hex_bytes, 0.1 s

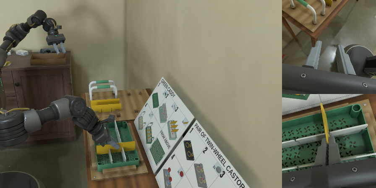R -85 736 990, 62 77 15, 23 0 -97, 2. L -500 544 1715, 45 69 -56, -78 0 -63, 31. Base. Camera 1606, 1 44 90, 100 -3 0

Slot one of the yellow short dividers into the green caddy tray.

7DC7FA835800800800FFB800800800800800800B75800800800
